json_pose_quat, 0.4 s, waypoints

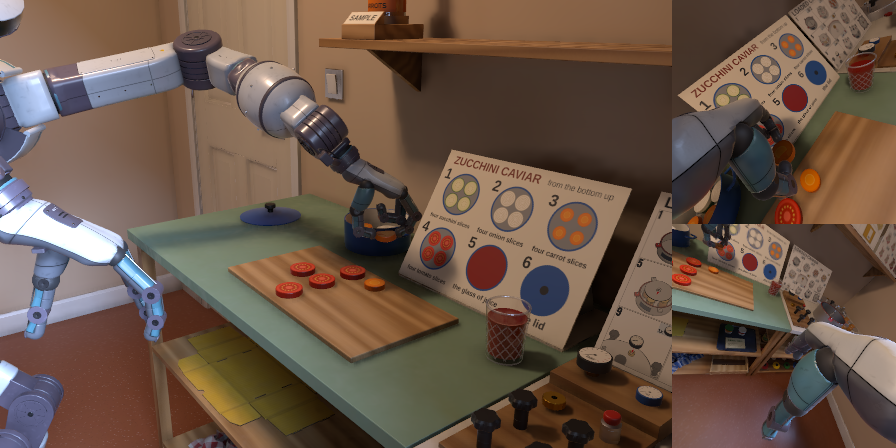R 490 -490 186, 0 0 -100, 100 0 0, 119, tips 21 -14 152, 30 130 154, 6 130 155. L 932 -23 117, 5 -6 -100, -100 2 -5, 21, tips 24 -29 133, 25 -87 135, 9 -54 85. Base. Camera 731 -1200 543, 8 95 -32, 100 -9 0
{"right": {"position": [0.490, -0.490, 0.186], "rotation": [0.000, 0.707, 0.707, 0.001], "gripper": 0.119, "thumb": [0.021, -0.014, 0.152], "index": [0.030, 0.130, 0.154], "middle": [0.006, 0.130, 0.155]}, "left": {"position": [0.932, -0.023, 0.117], "rotation": [0.004, 0.700, -0.713, 0.041], "gripper": 0.021, "thumb": [0.024, -0.029, 0.133], "index": [0.025, -0.087, 0.135], "middle": [0.009, -0.054, 0.085]}, "base": [0.000, 0.000, 0.000]}

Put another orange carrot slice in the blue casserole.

{"right": {"position": [0.491, -0.491, 0.186], "rotation": [0.000, 0.707, 0.707, 0.000]}, "left": {"position": [0.927, 0.104, 0.125], "rotation": [0.011, 0.811, -0.581, 0.074], "gripper": 0.018, "thumb": [0.024, -0.032, 0.132], "index": [0.025, -0.085, 0.134]}}
